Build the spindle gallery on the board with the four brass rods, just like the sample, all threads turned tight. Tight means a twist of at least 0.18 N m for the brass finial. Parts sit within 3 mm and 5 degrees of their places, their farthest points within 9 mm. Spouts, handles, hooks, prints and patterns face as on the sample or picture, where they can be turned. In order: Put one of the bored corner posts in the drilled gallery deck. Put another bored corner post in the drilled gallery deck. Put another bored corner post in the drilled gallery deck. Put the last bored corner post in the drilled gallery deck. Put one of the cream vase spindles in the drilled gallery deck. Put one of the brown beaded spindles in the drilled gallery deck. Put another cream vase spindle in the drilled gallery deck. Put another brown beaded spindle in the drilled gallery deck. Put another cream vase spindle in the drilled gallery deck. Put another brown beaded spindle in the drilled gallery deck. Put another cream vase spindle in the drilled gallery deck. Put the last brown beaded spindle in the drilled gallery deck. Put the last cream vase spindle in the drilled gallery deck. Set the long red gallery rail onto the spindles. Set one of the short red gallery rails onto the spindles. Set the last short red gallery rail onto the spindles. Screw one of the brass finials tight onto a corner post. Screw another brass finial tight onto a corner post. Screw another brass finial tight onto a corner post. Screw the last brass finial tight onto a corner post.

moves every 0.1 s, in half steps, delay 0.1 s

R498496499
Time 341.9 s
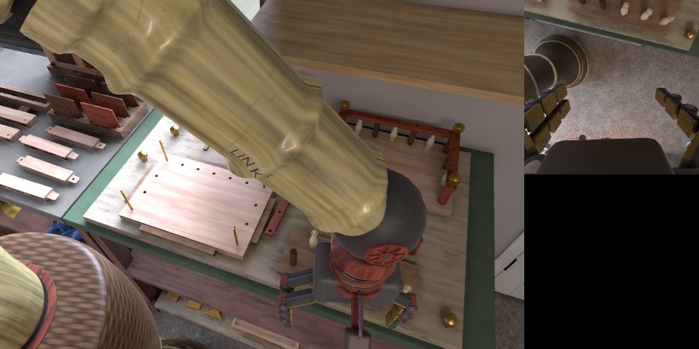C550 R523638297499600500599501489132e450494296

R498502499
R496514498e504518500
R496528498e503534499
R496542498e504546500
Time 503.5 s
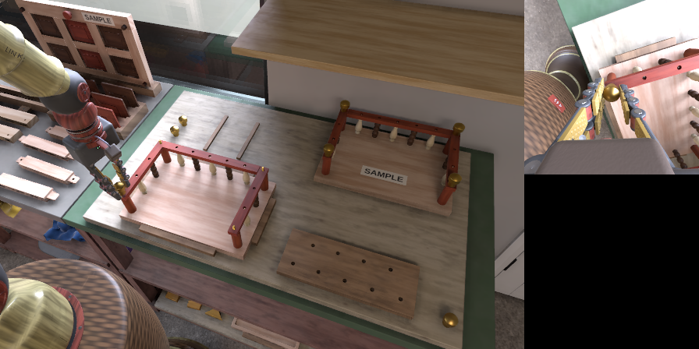C550 R408669385500600500559500580024e400513326

R501498498500544500500
R501498498500590500500
R501498498502606501500
R501498498500606500500
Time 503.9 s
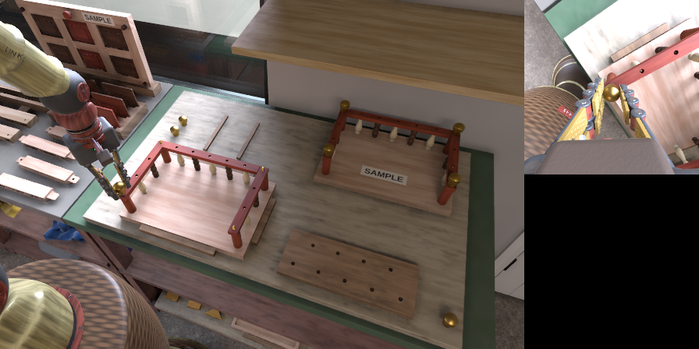C550 R408669385500600500582500557024e400513326

R501498498500608500500
R501498498500608500500
R501498498500608500500
R501498498500608500500
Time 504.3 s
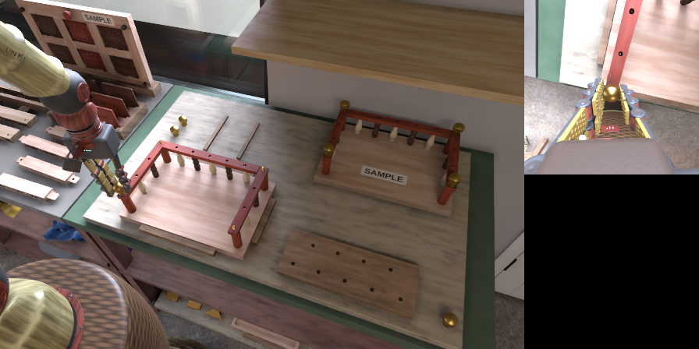C550 R408669385500600500598500481024e400513327

R501498498500608500500
R499498497500608500500
R499498497500606500500
R499498497500606500500
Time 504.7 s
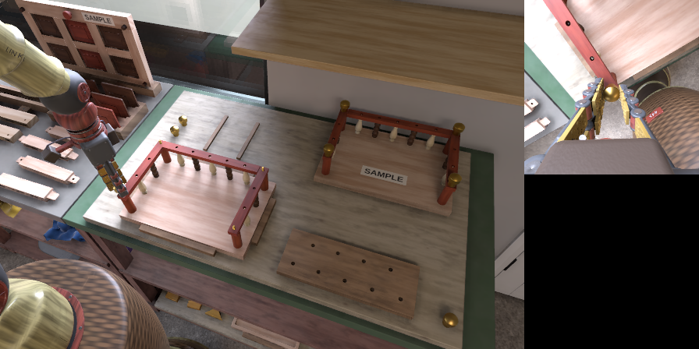C550 R408669385500600500555500416024e400513327

R498496499500608500500
R498496499502608501500
R500496500502608501500
R500496500500608500500
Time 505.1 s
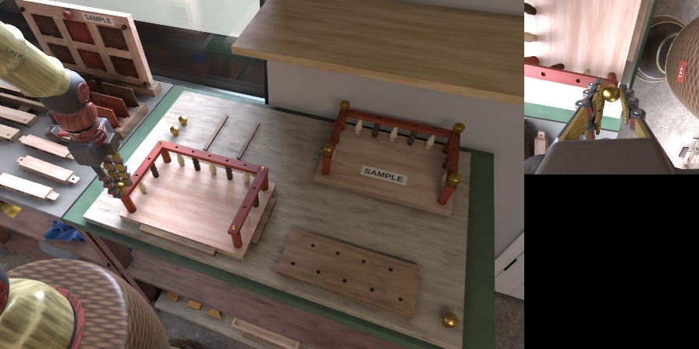C550 R408669385500600500478500402024e400513326

R500496500502608501500
R500498500502606501510
R500498500500606500500
R500498500502600501500
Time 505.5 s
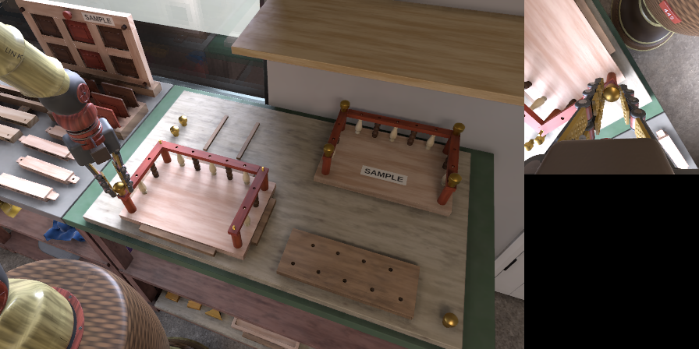C550 R408669385500600500415500448024e400513327

R500498500502564501500
hold
hold
R501496498500500500500
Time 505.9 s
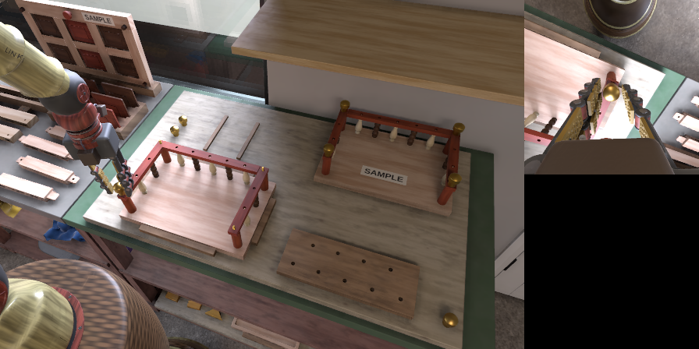C550 R408669385500600500400500493035e400513327

hold
hold
hold
R503498497500454500500
R503498497500408500500
